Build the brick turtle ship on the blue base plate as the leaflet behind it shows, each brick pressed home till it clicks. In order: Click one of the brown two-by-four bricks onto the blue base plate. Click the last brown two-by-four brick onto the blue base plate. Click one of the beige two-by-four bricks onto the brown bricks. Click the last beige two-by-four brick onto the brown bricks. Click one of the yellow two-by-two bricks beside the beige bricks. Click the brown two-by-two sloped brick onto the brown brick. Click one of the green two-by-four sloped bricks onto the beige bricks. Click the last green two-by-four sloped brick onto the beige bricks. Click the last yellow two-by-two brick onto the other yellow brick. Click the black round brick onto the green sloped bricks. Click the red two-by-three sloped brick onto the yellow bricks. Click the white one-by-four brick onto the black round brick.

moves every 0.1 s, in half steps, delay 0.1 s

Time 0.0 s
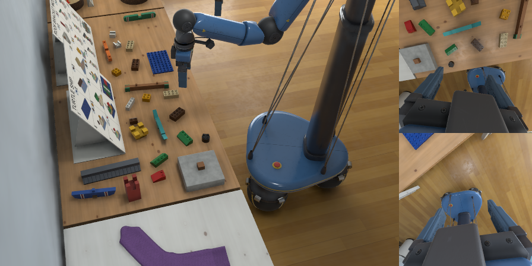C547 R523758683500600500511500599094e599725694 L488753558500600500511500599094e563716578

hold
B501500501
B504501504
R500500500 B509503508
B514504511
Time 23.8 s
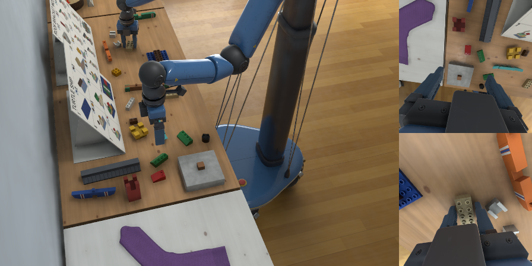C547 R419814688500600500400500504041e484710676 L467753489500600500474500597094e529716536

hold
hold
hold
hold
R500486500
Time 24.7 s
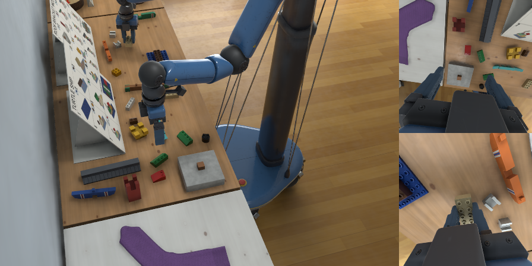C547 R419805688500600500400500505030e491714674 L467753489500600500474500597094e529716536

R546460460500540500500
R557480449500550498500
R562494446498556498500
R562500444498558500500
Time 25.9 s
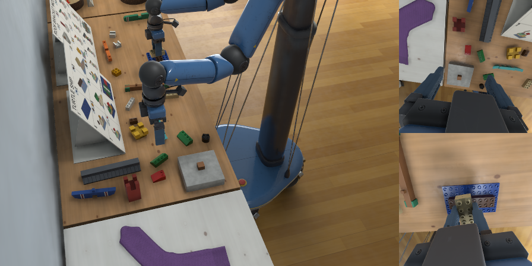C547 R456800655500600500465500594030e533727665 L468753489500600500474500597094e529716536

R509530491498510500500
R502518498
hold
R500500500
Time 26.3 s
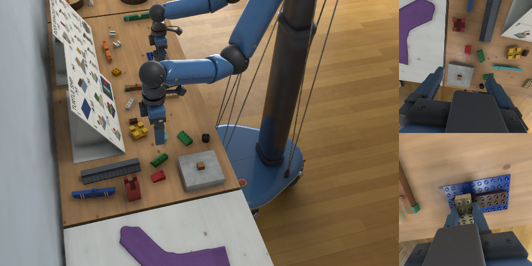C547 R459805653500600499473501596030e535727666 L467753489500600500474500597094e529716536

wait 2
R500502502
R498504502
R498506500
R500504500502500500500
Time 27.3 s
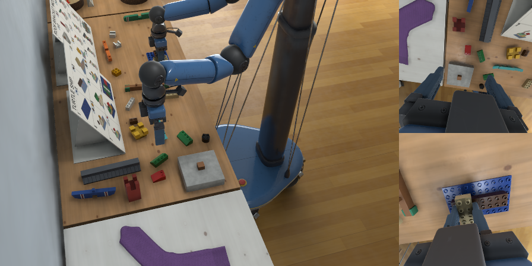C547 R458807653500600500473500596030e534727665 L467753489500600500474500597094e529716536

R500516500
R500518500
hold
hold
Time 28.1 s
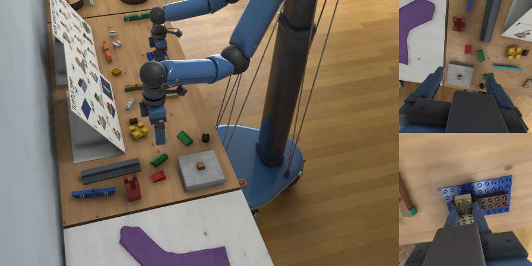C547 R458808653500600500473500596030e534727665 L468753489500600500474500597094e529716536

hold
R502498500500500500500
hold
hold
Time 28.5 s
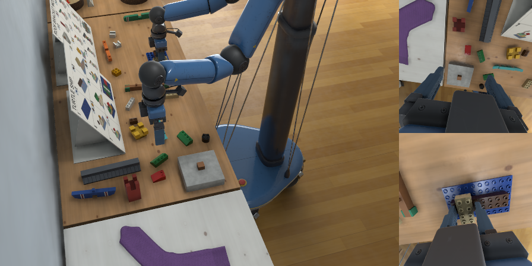C547 R458807653500600500473500596041e534727665 L467753489500600500474500597094e529716536

hold
hold
R500484500
R503468496500498500500
R506458485500488500500
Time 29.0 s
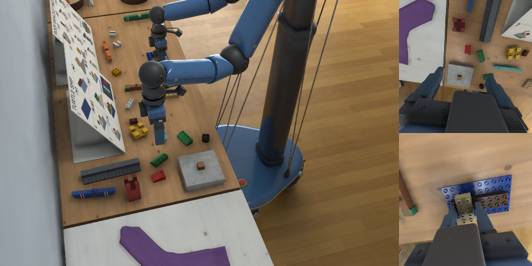C547 R458806653500600500473500596041e535727666 L467753489500600500474500597094e529716536

R510458471500474500533
R512472453500460500500
R514488437500448500500
R517496432500444500500
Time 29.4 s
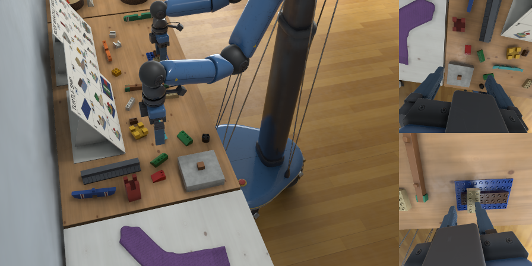C547 R460798646500600500455500589041e537727666 L468753489500600500474500597094e529716536

R517498432500442500500
R517500432500442500500
R519500432498442500500
R519500432498442498500
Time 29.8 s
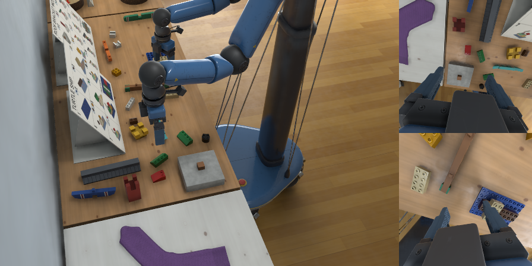C547 R464797631499600501421499561074e536727666 L467753489500600500474500597094e529716536

R519500432500442498500
R518500430500442500500
R517500432498444500500
R516500438498448500500
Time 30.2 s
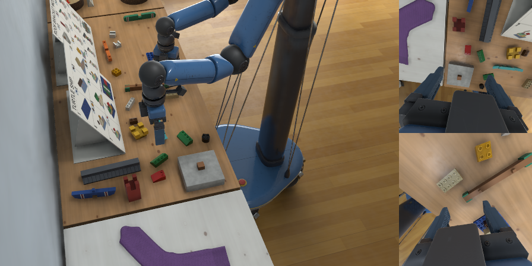C547 R469798615500600501402500520074e532727663 L467753489500600500474500597094e529716536

R515502446500454500500
R511508461500466500500
R507512477498478500500
R504508488498490500500
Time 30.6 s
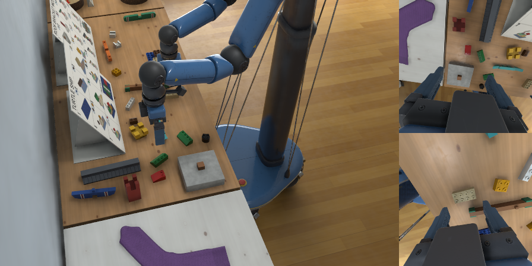C547 R472799603500600501401500485074e528726658 L467753489500600500474500597094e529716536

hold
hold
hold
hold
R500514500
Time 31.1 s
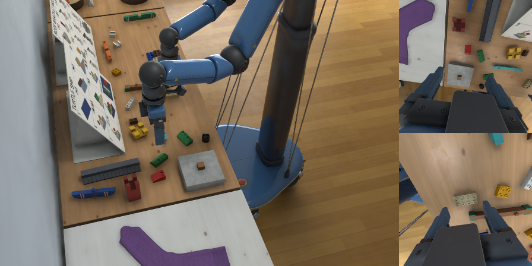C547 R472800602500600500402500481074e528726658 L467753489500600500474500597094e529716536

R500532500
R500544500
R500550500
R500546500
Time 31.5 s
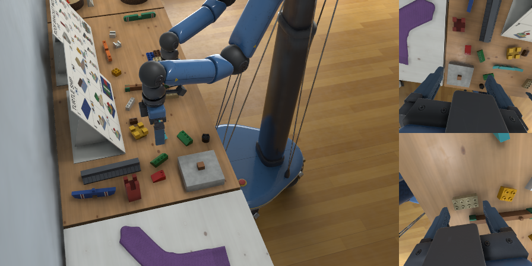C547 R472806602500600500402500481074e527726657 L467753489500600500474500597094e529716536

R500536500
R500518500
R500504500
hold
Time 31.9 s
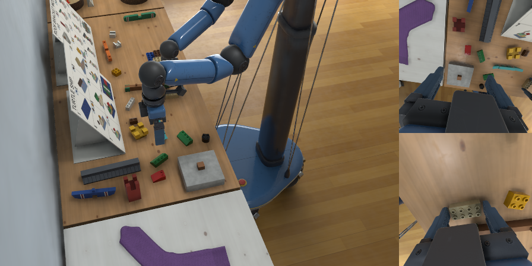C547 R472814602500600500402500481074e525725655 L467753489500600500474500597094e529716536

R500500500500500500460
R500500500500500500460
R500498500500500500460
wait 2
R500500500500500500460
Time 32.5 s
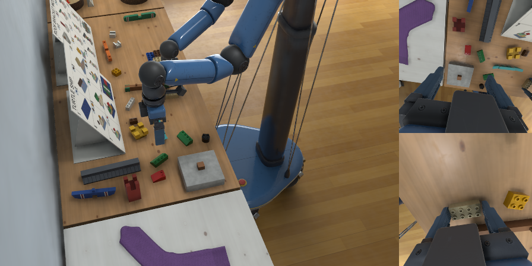C547 R472814602500600500402500481063e525725655 L467753489500600500474500597094e529716536

R500500500500500500490
R500500500500500500490
R500500500500500500490
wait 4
R500484500
R500464502
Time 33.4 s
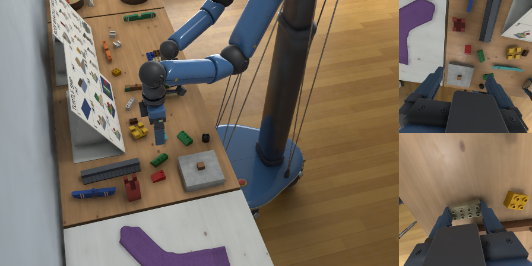C547 R472813602500600500402500481062e525725654 L467753489500600500474500597094e529716536

R499442508
R496430518
R487442549500498500500
R479464580500496500500
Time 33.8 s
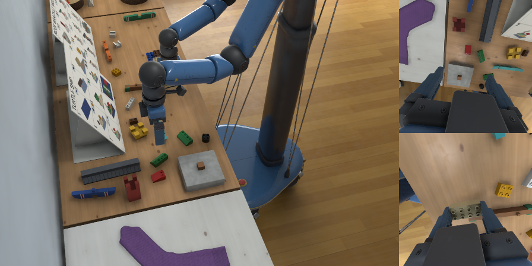C547 R471800605500600500402500480062e528726658 L467753489500600500474500597094e529716536

R475482598
R472494603502496500500
R472498605502496500500
R472498605502496500500
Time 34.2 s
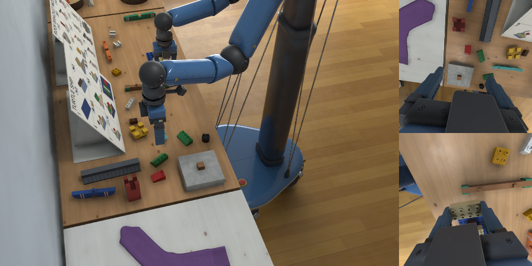C547 R466797626500600499403500477062e534727665 L467753490500600500474500597094e529716536

R472500605502496500500
R472500605502496500500
R475502599502496500500
R476508588502496500500
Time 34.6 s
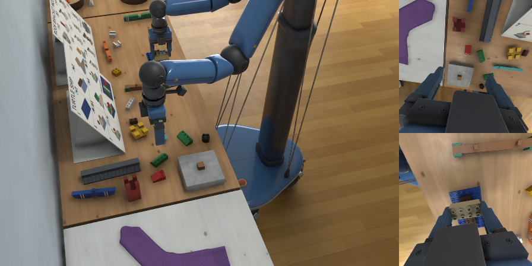C547 R459796649500600499403500475062e537727666 L467753489500600500474500597094e529716536

R482516560
R490520533
R496514514
R499504504
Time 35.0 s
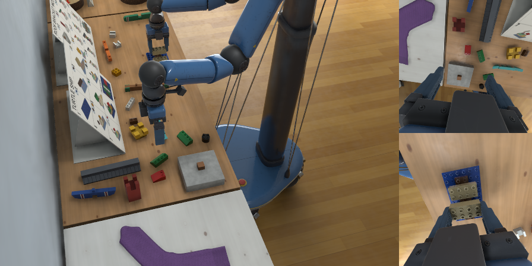C547 R456800661501600500404500473062e535727666 L467753489500600500474500597094e529716536

hold
hold
R500508500
R498516500
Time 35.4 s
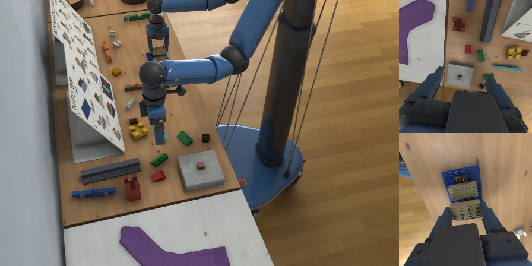C547 R456800661500600500404500473062e535727666 L467753489500600500474500597094e529716536

R498518500
R498516500
R500514498
R503510496
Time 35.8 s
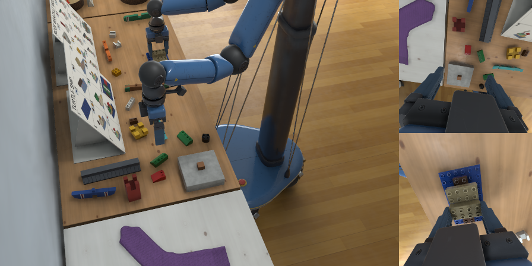C547 R456804661500600500404500473062e533727666 L467753489500600500474500597094e529716536

R503508496
R500506498
R500506500
R500506500
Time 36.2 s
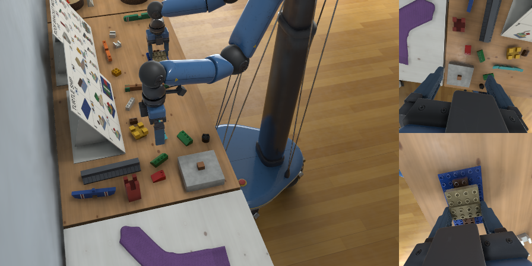C547 R456806660500600500404500473062e533727666 L467753489500600500474500597094e529716536

R500508500
R500512500
R500516500
R500518500
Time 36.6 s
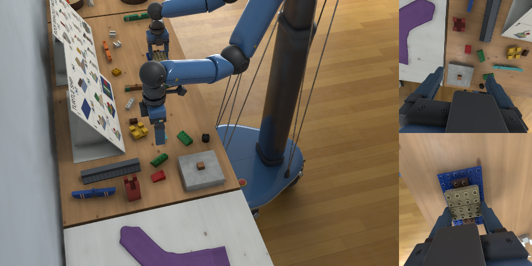C547 R456807660500600500404500473062e532727665 L468753489500600500474500597094e529716536

R500516500
R500516500500500500500
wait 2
R500508500
R500500500500500500511
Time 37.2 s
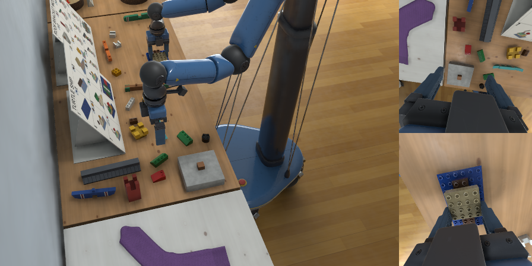C547 R456807660500600500404500473062e532727665 L468753489500600500474500597094e529716536

R500498500
hold
R502498500
hold
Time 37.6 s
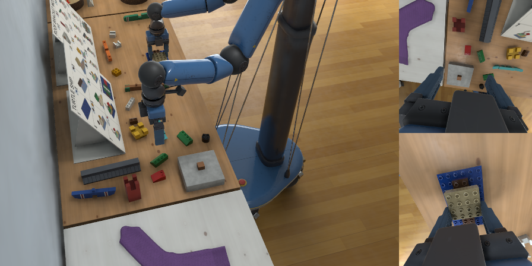C547 R456807660500600500404500473063e533727665 L467753489500600500474500597094e529716536

hold
hold
hold
R500484500
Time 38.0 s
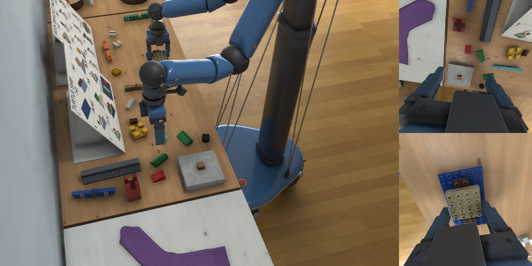C547 R456807660500600500404500473073e533727665 L468753489500600500474500597094e529716536

R501468496
R499458478500504500500
R496458457500508500469
R489472430500512500500
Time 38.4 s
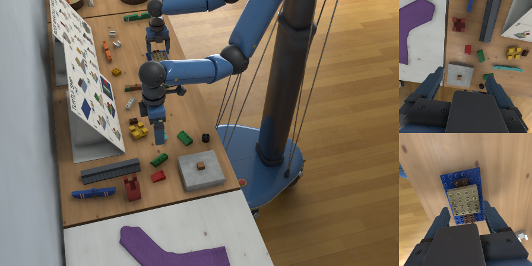C547 R456801658500600500403500474073e534727666 L467753489500600500474500597094e529716536

R484488407500518500500
R483498399500520500500
R484500397498518500500
R486500397498518500500
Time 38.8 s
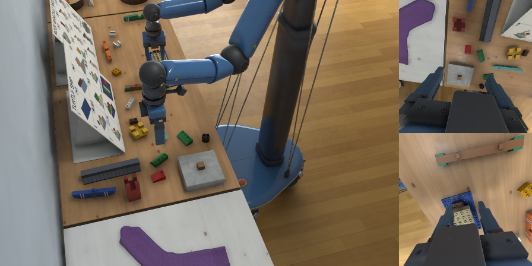C547 R453797639499600501401500487048e528727663 L467753489500600500474500597094e529716536

R486500397498520500500
R486500397498520500500
R485500399498520500500
R485500405498518500500
